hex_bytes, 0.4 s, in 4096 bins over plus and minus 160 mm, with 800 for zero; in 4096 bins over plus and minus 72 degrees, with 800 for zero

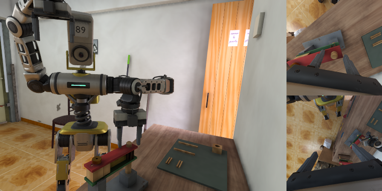R -337 -100 602, 0 100 0, 99 0 16, 110. L -39 267 530, 1 100 0, 94 -1 33, 60. Base. Camera 1311, 1 17 99, 100 -5 0

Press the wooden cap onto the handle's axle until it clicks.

8008008008008008000007FE809581800800800751800800800
